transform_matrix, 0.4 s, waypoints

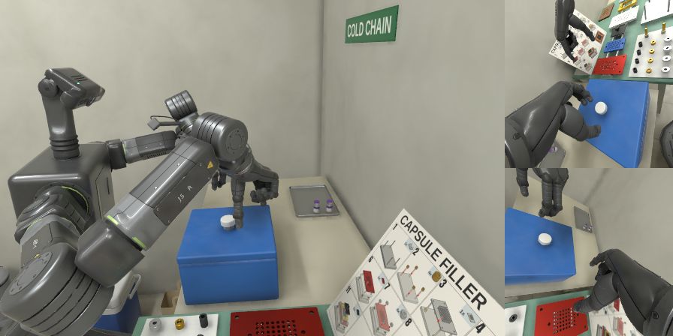R 459 -322 302, 0 0 -100, 70 71 0, 59, tips 15 -3 124, 15 97 125, 6 44 75, -10 40 66, -21 39 60. L 391 -104 293, 0 1 -100, -53 85 1, 51, tips 15 -14 125, 24 -79 125, 6 -80 125, -10 -40 66, -21 -39 59. Base. Camera 337 -892 628, 21 91 -36, 97 -24 -6
right matrix: -0.710 0.704 0.001 0.459 0.704 0.710 -0.004 -0.322 -0.004 -0.002 -1.000 0.302; gripper: 0.059; thumb: 0.015 -0.003 0.124; index: 0.015 0.097 0.125; middle: 0.006 0.044 0.075; ring: -0.010 0.040 0.066; little: -0.021 0.039 0.060
left matrix: -0.845 -0.534 0.004 0.391 -0.534 0.845 0.012 -0.104 -0.010 0.008 -1.000 0.293; gripper: 0.051; thumb: 0.015 -0.014 0.125; index: 0.024 -0.079 0.125; middle: 0.006 -0.080 0.125; ring: -0.010 -0.040 0.066; little: -0.021 -0.039 0.059
base: 0.000 0.000 0.000

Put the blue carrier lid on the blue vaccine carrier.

done
